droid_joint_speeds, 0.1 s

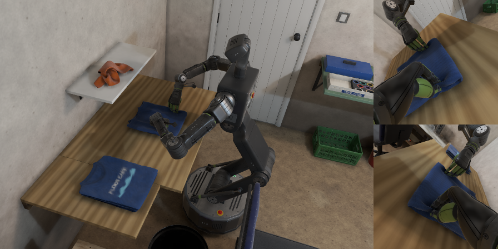R joints 64 39 -84 101 95 -54 -46, 399 -50 28, -1 3 -100, -12 99 3, 0, tips 15 38 125, 22 53 126, 4 51 127, -12 48 122, -28 49 109. L joints 47 63 -67 112 95 -52 -47, 375 183 27, 1 -4 -100, -13 99 -4, 0, tips 16 -39 125, 22 -53 127, 4 -53 127, -13 -48 122, -28 -49 109. Torso joints 413. Base. Camera -222 1484 1327, 25 -72 -65, -92 -39 7

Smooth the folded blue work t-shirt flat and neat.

[0.03, 0.01, 0.02, 0.04, 0.01, -0.03, 0.04, 1.00, 0.000, 0.000, 0.000, 0.000, 0.000, 0.000, 0.000, 0.000, 0.000, 0.000, 0.000, 0.000, 0.000, 0.000, 0.000, 0.03, 0.01, 0.02, 0.05, -0.01, -0.03, 0.07, 1.00, 0.000, 0.000, 0.000, 0.000, 0.000, 0.000, 0.000, 0.000, 0.000, 0.000, 0.000, 0.000, 0.000, 0.000, 0.000, 0.000, 0.000, 0.000, 0.00]
